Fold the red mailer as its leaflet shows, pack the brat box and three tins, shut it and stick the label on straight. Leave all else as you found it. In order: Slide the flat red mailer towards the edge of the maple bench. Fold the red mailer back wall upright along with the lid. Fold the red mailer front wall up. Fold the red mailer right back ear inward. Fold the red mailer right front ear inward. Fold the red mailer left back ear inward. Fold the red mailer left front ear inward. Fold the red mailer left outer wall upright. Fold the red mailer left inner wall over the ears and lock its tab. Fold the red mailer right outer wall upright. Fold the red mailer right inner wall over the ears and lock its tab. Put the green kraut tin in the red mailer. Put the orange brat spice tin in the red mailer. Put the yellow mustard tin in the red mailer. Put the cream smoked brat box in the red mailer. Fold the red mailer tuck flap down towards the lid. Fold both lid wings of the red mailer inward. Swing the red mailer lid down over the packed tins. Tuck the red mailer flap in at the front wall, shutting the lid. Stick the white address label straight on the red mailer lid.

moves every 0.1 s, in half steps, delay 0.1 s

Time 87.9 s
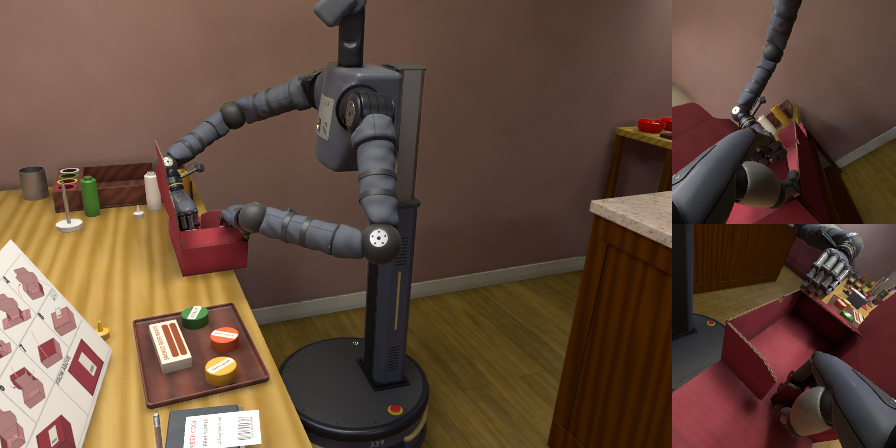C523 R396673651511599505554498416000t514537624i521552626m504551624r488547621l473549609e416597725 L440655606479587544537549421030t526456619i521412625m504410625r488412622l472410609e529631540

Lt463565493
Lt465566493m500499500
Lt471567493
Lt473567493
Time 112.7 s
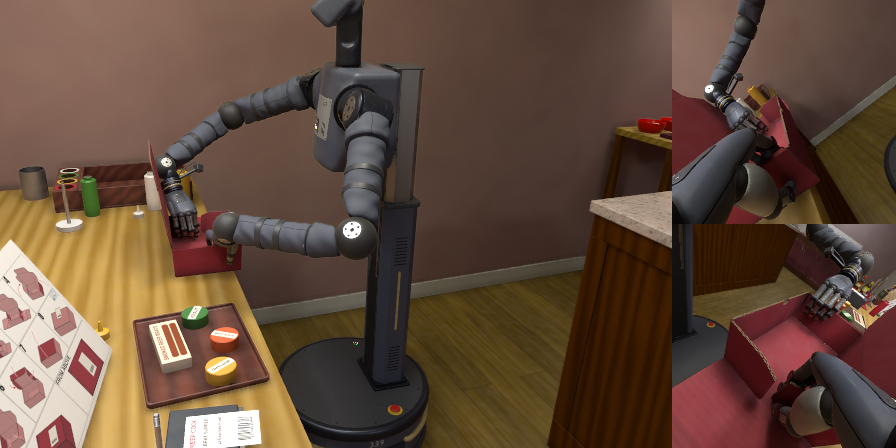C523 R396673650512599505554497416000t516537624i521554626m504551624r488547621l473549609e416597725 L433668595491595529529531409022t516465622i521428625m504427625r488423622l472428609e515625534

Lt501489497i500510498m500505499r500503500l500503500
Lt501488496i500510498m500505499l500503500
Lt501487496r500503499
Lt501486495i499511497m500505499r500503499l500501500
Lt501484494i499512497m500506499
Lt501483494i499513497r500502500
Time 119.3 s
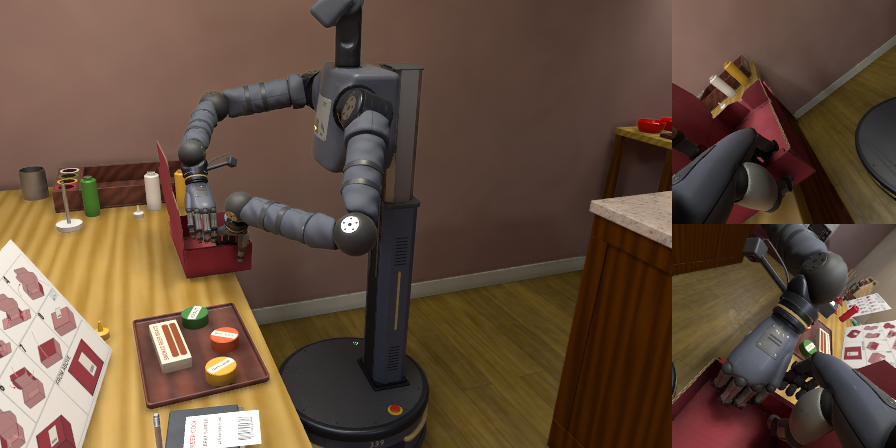C523 R422650593500600500536500407033t515523625i521571626m504570625r488572621l472573609e409583691 L440668594498600503535504406003t516457622i521439625m504439624r488438621l473438609e515621530

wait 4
R499502501
hold
hold
hold
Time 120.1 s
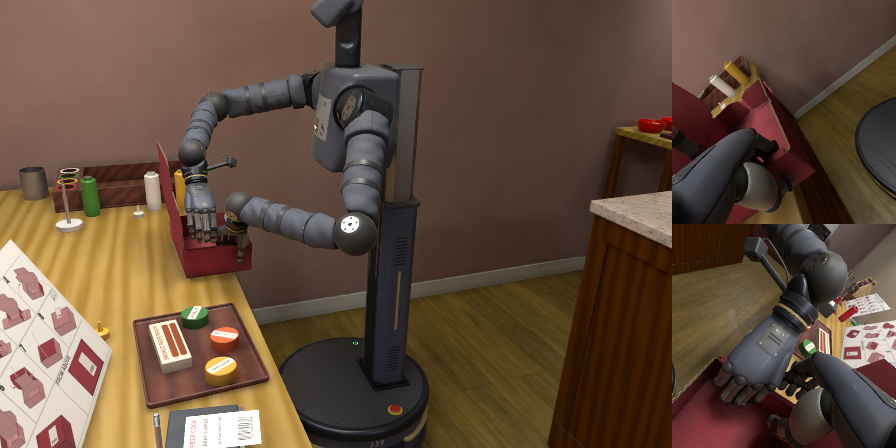C523 R421650593500600500536500407033t515523625i521571626m504570625r488572621l472573609e409583692 L440668594498600503535504407003t516457622i521439625m504439624r488438621l473438609e515621530

R494508502500498500500
R491518505500496500500
R494526505
R497530503e503510497
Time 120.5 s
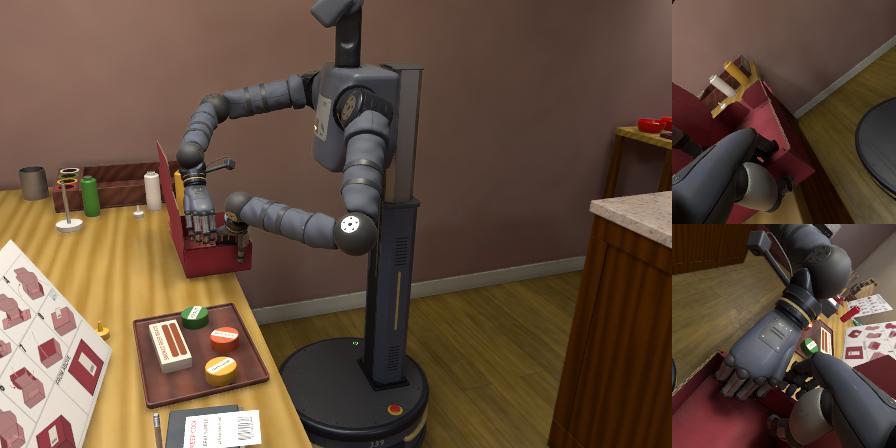C523 R420652594500600500538500407033t515523625i521571626m504570625r488572621l472573609e409585692 L440668594498600503535504407003t516457622i521439625m504439624r488439621l473438609e515621530

R497530503
R497536508m499502502 L501508499
R495536510 Lm500507498l501502500
Rm499505503
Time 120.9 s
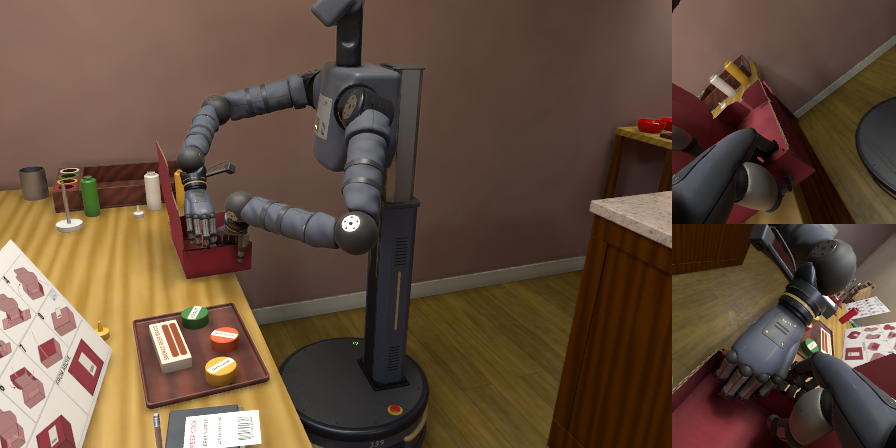C523 R420654593501600497538497407031t515523625i521570625m504568623r488572621l472573609e410587692 L440668594498600503536504407003t516457622i521439625m504438624r488438621l473438609e515620530

hold
Ri501501501m499506504
Lt504469481i499517494
Rm499507504 Lt502475487i499513496m500505499r500502499
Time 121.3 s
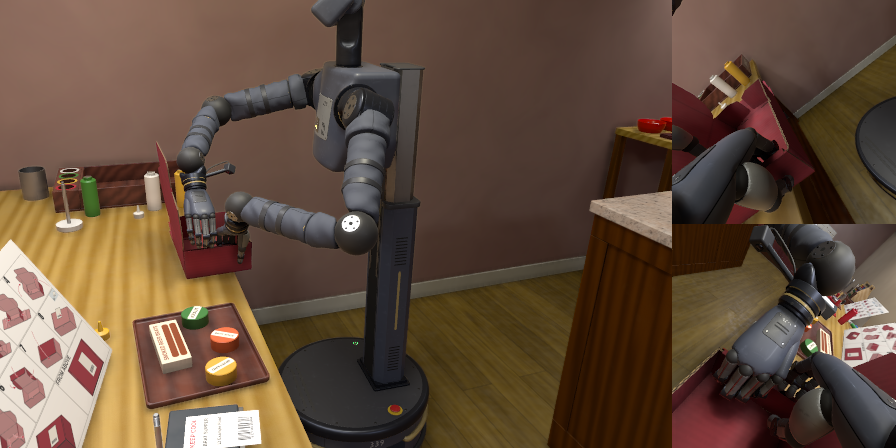C523 R420654593501600496538496407031t515523625i521570625m504568623r488572621l472573609e410587692 L440668594498600503535504407003t516457622i521438625m504438625r488438621l473438609e515620530

Ri501501501m499508505 Lt501482492i500508498m500503500l500501500
Lt500488495i500505499m500501500r500501500
Ri501501501m499509505 Lt500491496i500504499m501500500r499500500
Lt500493497i500503499
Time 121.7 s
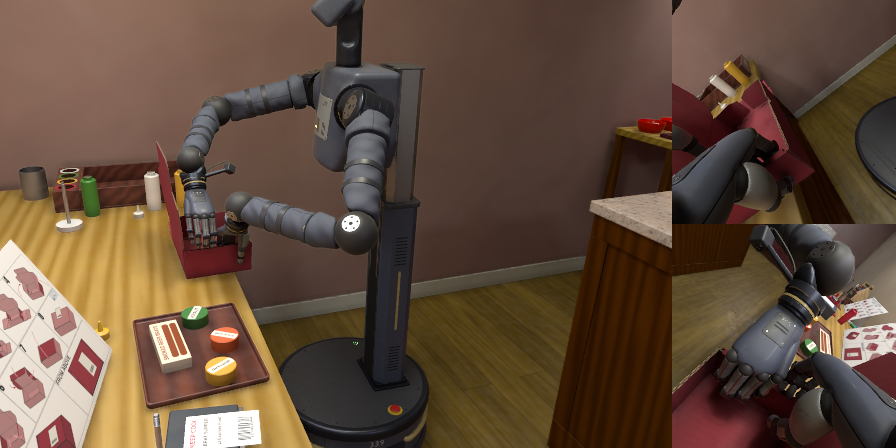C523 R420654593501600496538496407032t515523625i521571625m504568624r488572621l472573609e410587693 L441668594498600503535504407005t515457622i521438625m504437625r488437621l473438609e515620530

Rm498510505 Lt499495498r500501500
Rm498511505 Lt500496499i500503500
Lt500497499m499500500
Rm498512505 Lt500498499
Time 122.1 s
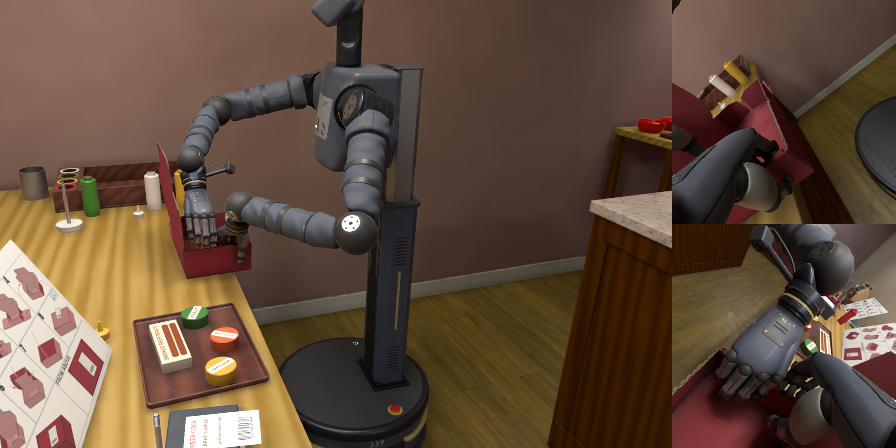C523 R420654593501600496538496407032t515523625i521571626m504569625r488572621l472573609e410587693 L441668594498600503535503407006t515458622i521437626m504437625r488437621l472438609e515620530

Li500502499
Rm498513505 Lt500499500i500501500m501500500l501500500
Lt500501500i500499500m501499500r500499500l500499500
Lt500502500i500498500m501498500r500497500l500497500
Rm498513505 Lt500503500i500496500m500496500r500496500l500496500
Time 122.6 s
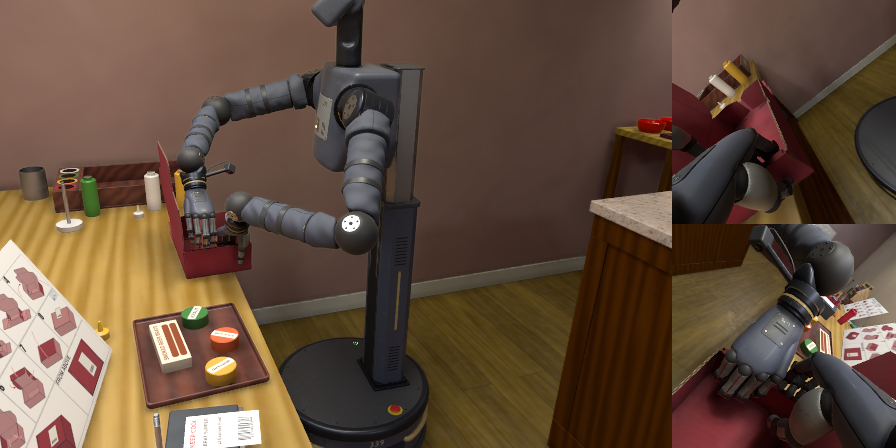C523 R420654593501600496538496407033t515523625i521572626m504569625r488572621l472573609e410587693 L441668595498600503535503407008t515459622i521437626m504436625r488437621l473438609e515620530

Rm498514505 Lt500504500i500495500m500495500r500495500l500495500
Lt500509501i500497500m500498500r500497500l500495500
Ri501499500 Lt500509502r500499500l500496500
Rm498515505 Lt500508502i500501500m499501500
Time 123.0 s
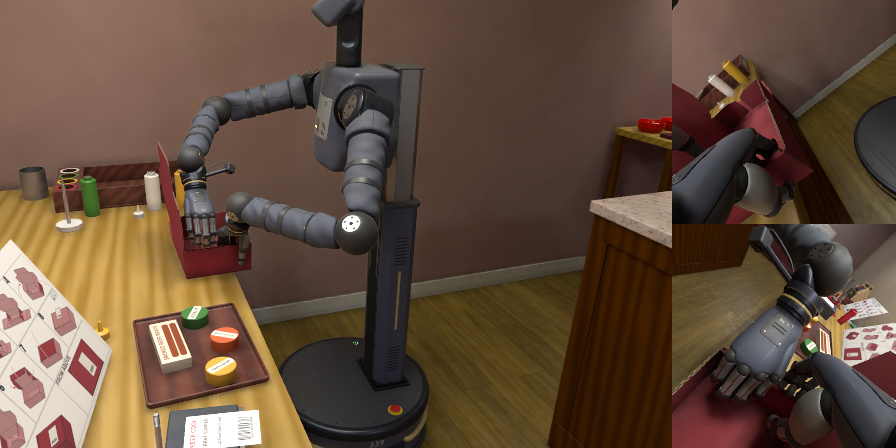C523 R420654593501600496538496407033t515523625i521572626m504570625r488572621l472573609e410587693 L441668595498600503535503406018t515465623i521432626m505432625r488432621l473432609e515621530

hold
L496500498t501504500i500499500m500499500r500498500l500498500
Ri500498500 L496490498
R495534507m497516505 L497480497t500502500
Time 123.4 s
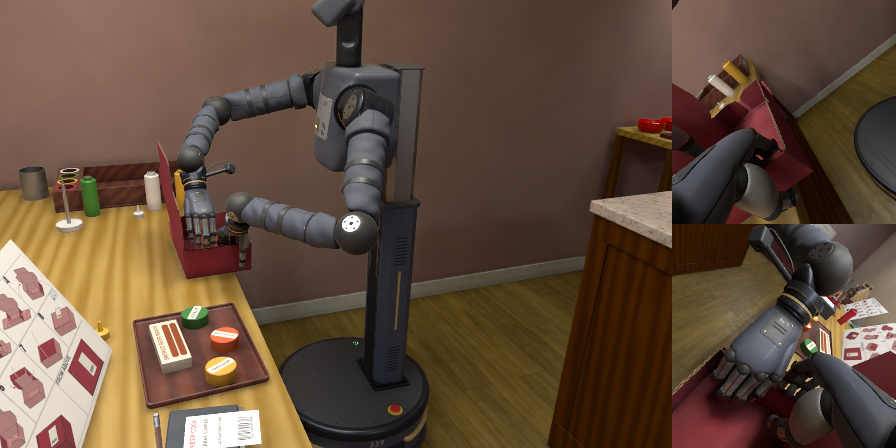C523 R420654594501600496538496407033t515523625i521572626m504570625r488572621l472573609e410587693 L441668595499600503535503406025t515473624i521432626m504432625r488432621l472430609e515621530

R494516511 L496474496
R489498521i501497500 L495472497t500504500i500497500m500496500r500497500l500497500
R481480538 L496470498t500507500i500494500m500493500r500494500l500494500
R475468559 L499468501
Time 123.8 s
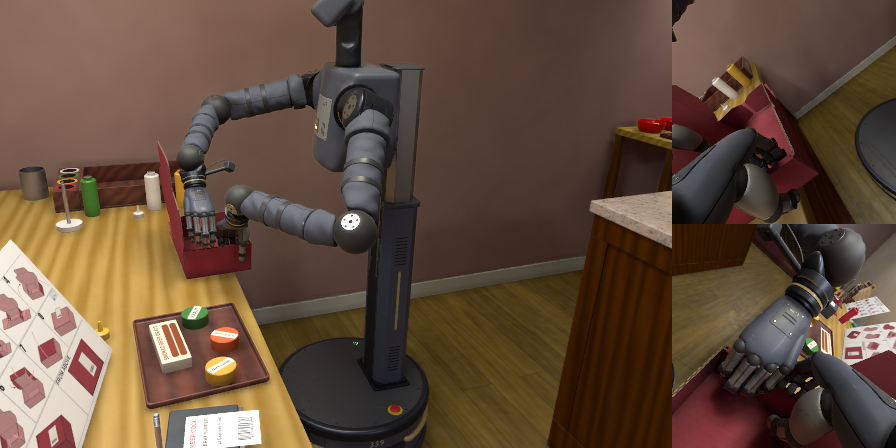C523 R419653596500600498538498407037t515523625i521572626m502579628r488572621l472573609e409586694 L441663594498600503535503406030t515475624i521430626m504430625r488430621l472428609e514619529

R469466580i499501500m502492498e495474573 L500464503
R466478597500500500500t500496500i499505500m503491497r500504500l500504500e503484591 L501464501t500503500i500497500m500498500r500498500l500497500
R468490606495500497500t500488500i499513500m502501496r500512500l500510500e513496606 L497462503t500510500i500490500m500490500r500490500l500490500
R476494609490500495500t500481500i500519500m501513498r500519500l500518499 L487464509t500515500i500485500m500485500r500485500l500485499
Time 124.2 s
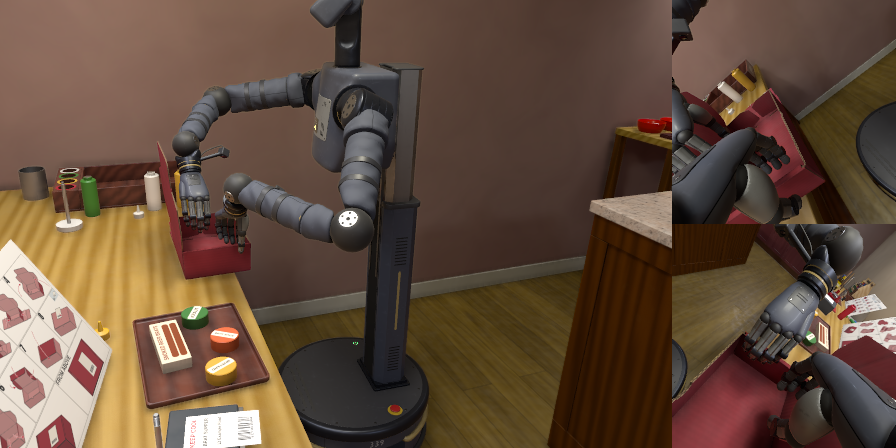C523 R413647612500600499538499407038t515522625i521572626m503578628r488573621l472575609e409582710 L441655594499600503535503406042t515482624i521425626m504424625r488424621l472422609e513617527

R489498611483502493500 L461476529500498500500
R497502615478504490500 L436490548499494499500t500507500
R500504615477504489500r500502500 L421498559499494499500r500498500
R501504613475504490500e574512611 L418508559497494500500
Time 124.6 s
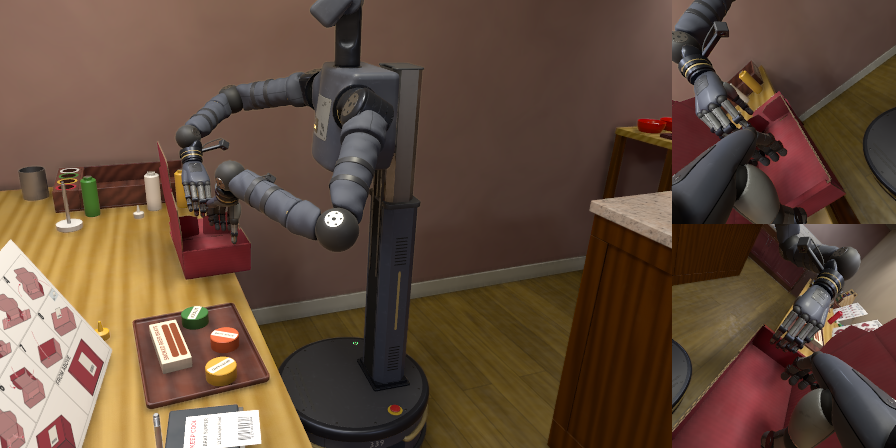C523 R410646636505599487536486408071t515504625i521590626m504590626r488591621l472592608e417585737 L433650600499600503537503407071t515496624i521410626m504410625r488410621l472408608e503619531

R506510612472504490500e580510600 L430528551
R510516611471504488500e584508589 L447550539499496501500
R519524609468504488500 L470574521
R522530603467504489500 L493588507
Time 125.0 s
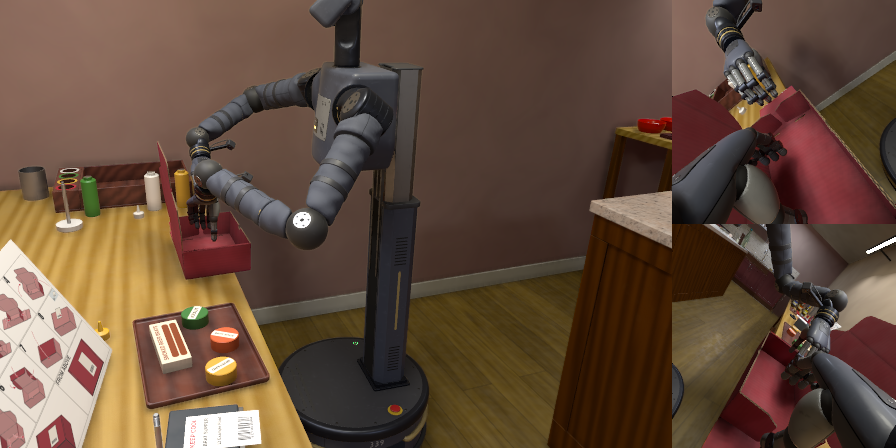C523 R411648660512594467531465412073t515503624i521590626m504591626r488591621l472593608e435588760 L417655611500600501540501409072t515497624i521410626m504410625r488409621l472407608e488624543

R525536601465506488500 L501580499
R522536595465506488500t500495500i500505500m500505500r500505500l500504498 L501560499
R518532569472506493500t500487499i500510500m500513500r500512500l500510495e540518518 L500538500
R514528543479508497500t500486498i500514498m500514499r500514500l500510495e539532511 L500524500
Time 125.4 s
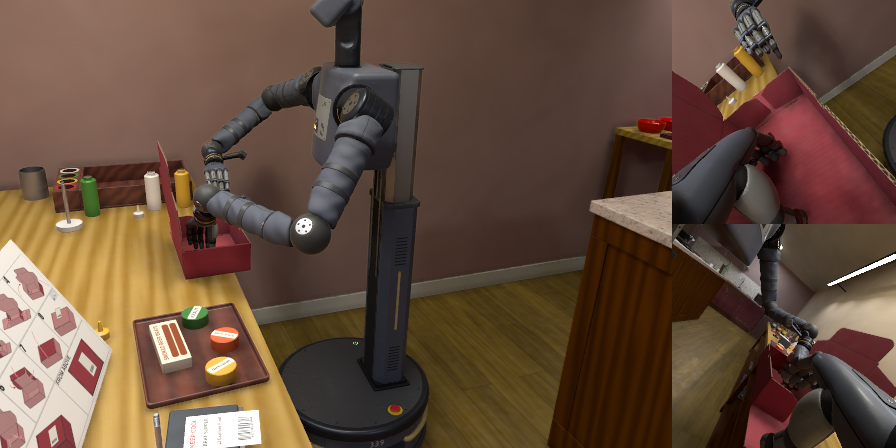C523 R416654681517580443523441423075t515501625i521592626m504592626r488593622l472593607e449589770 L416671612499600501541501409072t515497624i521410626m504410625r488409621l472407608e491628547

R515526532483510496500m500509499l500506497e545542508 L500520497
R515530529483512496500e551548506 L503524495t500498500
R516538521485518498500t500499500e559554504 L505526493501502499500t500497500m499499500
R518544514484524500500l500501500e569560500 L508526491501504499500
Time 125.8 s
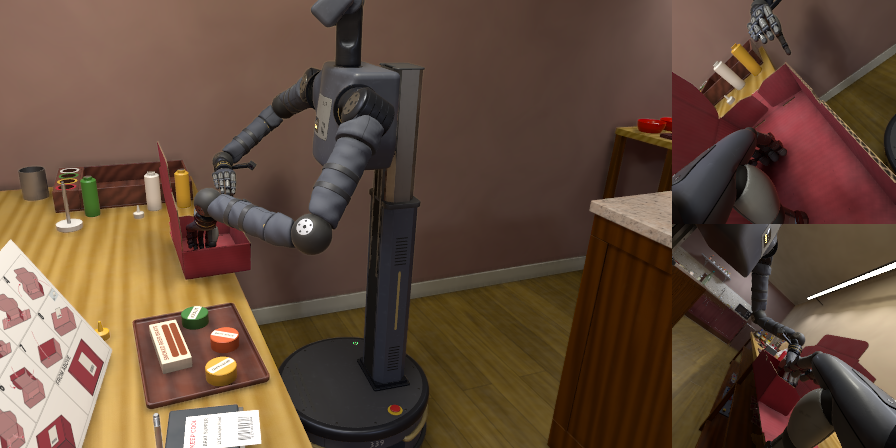C523 R420659690514571431516429431096t515488623i521605624m504606625r488606622l472603603e458597772 L416673612498600501541501409074t515499624i521410626m504410625r488409621l472407608e491629547

R519548507484528500500e577564493 L510524491501504499500t500496501i500499500
R520550501484532500500e580566485 L512524489501504499500t499496501m500499501
R520552496483534502500e584566477 L511524488505504493500
R520552496484536503500e584564468 L506524489509502486500
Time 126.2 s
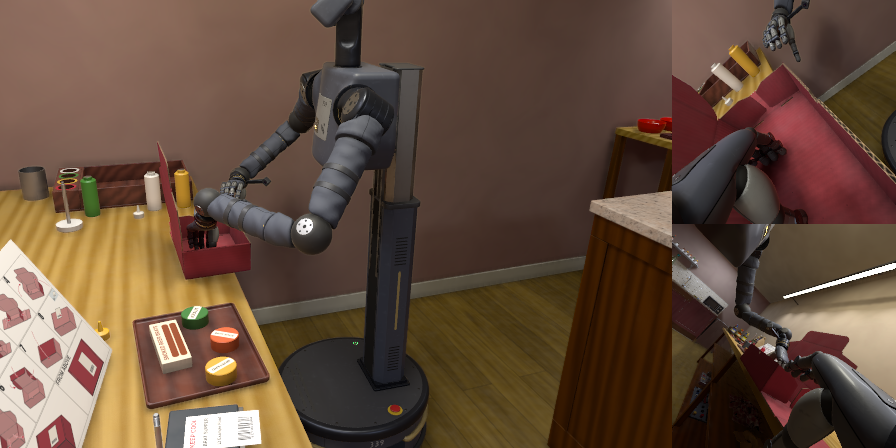C523 R423669691498561421503421439096t515488623i521606624m504606625r488607622l472604602e475610771 L417673612498600500539501408073t515497624i521409626m503408625r488409621l472407608e491628547

R520552496486536502500e588564457 L503522492514500480500
R520552496486534502500e589566443 L503522492516500473500t500501500m501502500
R520554493486534502500e585568430 L503522492517500474500m501503500
R520554493484534500500e577564418 L505522493514500480500
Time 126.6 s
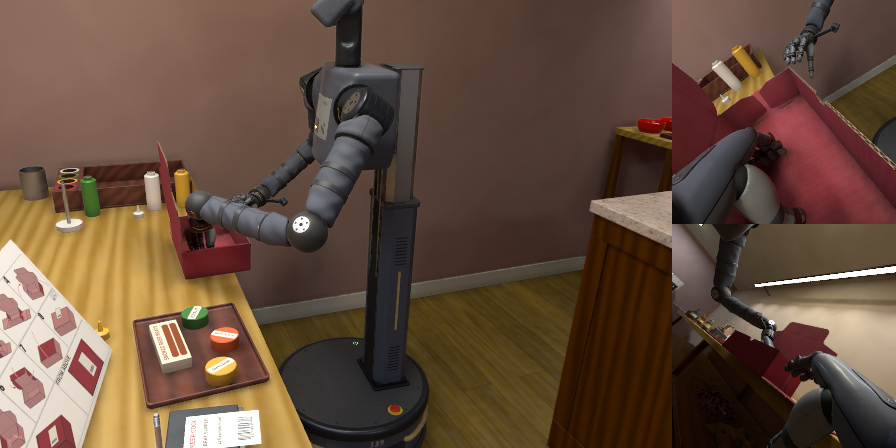C523 R427679691475551418489414450096t515488623i521606624m504606625r488607622l472604602e493625761 L417673611511599508539503408072t514495624i521409626m503407625r488409621l472407608e487627548

R518562487486532502500e561562406 L506522495509500486500t502502501
R517572480487530503500e539562396
R510568472491520502500e513550409 Lt503503501
R505554472e490534434
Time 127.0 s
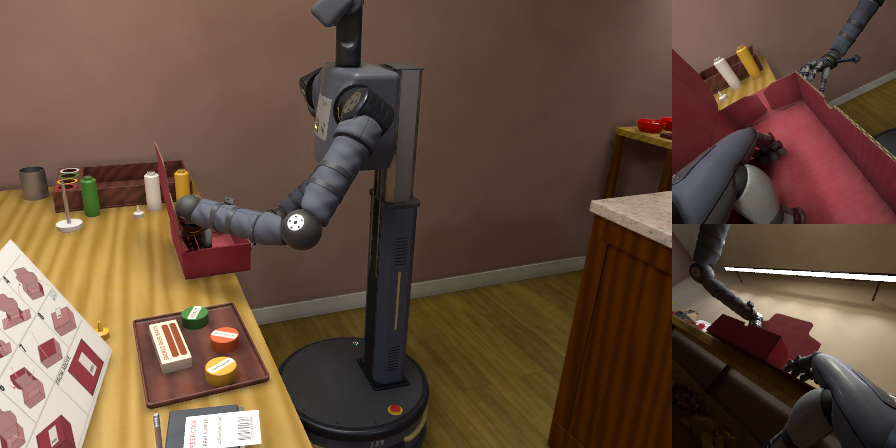C523 R431693689454541421480409464096t515488623i521606624m504606625r488607622l472604602e507639741 L417672611520597512539503408070t513495625i521409626m504409625r488409621l472407608e485627549

R498532480e487518464 Lt504504500
Lt504505500i500499500
Lt502498500i500502500m500501500
Lt502491500i500505500m500502500
